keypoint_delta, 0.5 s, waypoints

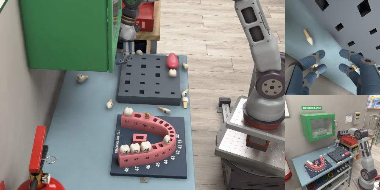R -75 1008 1570, -26 94 -22, 77 6 -64, 30, tips 18 -23 147, 18 23 147, -18 22 146, -18 -22 146. Base. Camera 1100, 2 60 80, 100 -3 0

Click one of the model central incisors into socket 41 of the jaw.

R412523525543517530564512546t500500500i500500500m500500500r500500500 B501500500
